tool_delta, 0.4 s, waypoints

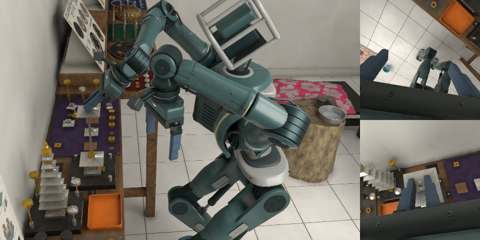R -238 650 1050, -71 70 -10, -13 1 99, 17. L -11 586 796, -2 100 -3, -50 2 87, 110. Base. Camera 923, 3 55 84, 100 -6 0

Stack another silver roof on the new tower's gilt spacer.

R428500574499500501483 L500500500 B500500500
